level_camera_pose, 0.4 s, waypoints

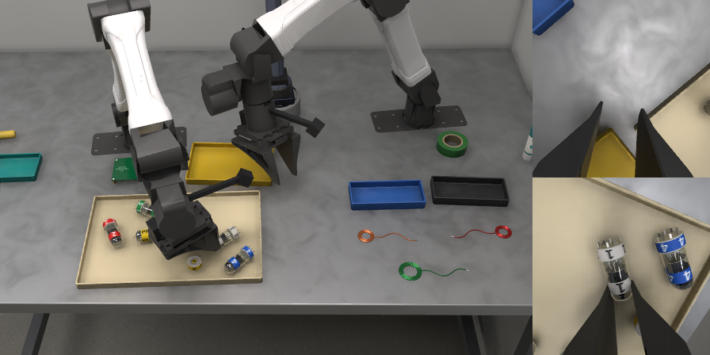R -117 934 786, 16 99 -2, 54 -10 -83, 21. L 14 891 910, 14 96 -25, -76 -5 -65, 39. Camera 955, -2 70 71, 100 2 0
R471734446516599498554490417021 L504723477514596475424495435039

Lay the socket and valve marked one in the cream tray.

R471733446515599498555490417011 L501723480514591461406500466038
